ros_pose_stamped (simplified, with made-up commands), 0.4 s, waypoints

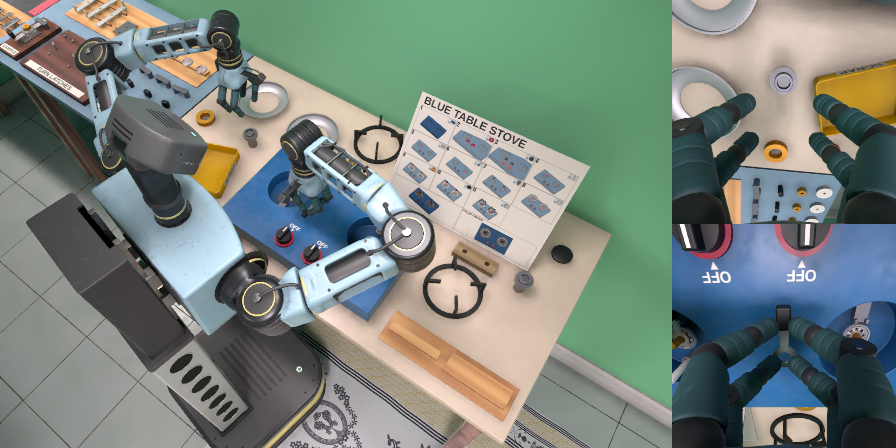R 336 -33 122, 0 -1 -100, -16 99 -1, 6, tips 18 -11 131, 19 11 132, -19 11 131, -19 -10 132. L 403 308 166, -1 0 -100, -95 -31 0, 45, tips 19 31 131, 19 -30 131, -19 -30 131, -19 30 131. Base. Camera -67 -586 1120, 34 40 -85, 72 -69 -3
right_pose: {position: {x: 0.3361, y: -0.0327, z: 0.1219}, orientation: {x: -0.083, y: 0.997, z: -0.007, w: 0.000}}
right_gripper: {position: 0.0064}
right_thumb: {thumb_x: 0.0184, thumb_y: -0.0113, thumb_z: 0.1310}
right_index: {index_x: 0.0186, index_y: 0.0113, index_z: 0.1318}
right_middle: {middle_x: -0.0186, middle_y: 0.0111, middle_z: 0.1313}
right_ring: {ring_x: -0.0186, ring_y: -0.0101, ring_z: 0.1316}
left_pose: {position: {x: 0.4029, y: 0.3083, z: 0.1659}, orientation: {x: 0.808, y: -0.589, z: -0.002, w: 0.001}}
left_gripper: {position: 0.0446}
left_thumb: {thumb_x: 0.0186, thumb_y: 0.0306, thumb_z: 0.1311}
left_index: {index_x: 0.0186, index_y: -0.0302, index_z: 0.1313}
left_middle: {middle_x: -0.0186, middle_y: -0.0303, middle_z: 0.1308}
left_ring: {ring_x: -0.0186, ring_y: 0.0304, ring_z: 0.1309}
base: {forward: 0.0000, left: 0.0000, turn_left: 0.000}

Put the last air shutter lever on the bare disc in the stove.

right_pose: {position: {x: 0.3357, y: 0.0625, z: 0.0970}, orientation: {x: -0.088, y: 0.996, z: -0.002, w: 0.000}}
right_gripper: {position: 0.0000}
right_thumb: {thumb_x: 0.0184, thumb_y: -0.0021, thumb_z: 0.1275}
right_index: {index_x: 0.0186, index_y: -0.0043, index_z: 0.1251}
right_middle: {middle_x: -0.0186, middle_y: -0.0029, middle_z: 0.1253}
right_ring: {ring_x: -0.0186, ring_y: 0.0049, ring_z: 0.1249}
left_pose: {position: {x: 0.4028, y: 0.3084, z: 0.1658}, orientation: {x: 0.808, y: -0.589, z: -0.002, w: 0.002}}
left_gripper: {position: 0.0453}
left_index: {index_x: 0.0186, index_y: -0.0311, index_z: 0.1308}
left_middle: {middle_x: -0.0186, middle_y: -0.0307, middle_z: 0.1309}
left_ring: {ring_x: -0.0186, ring_y: 0.0298, ring_z: 0.1311}
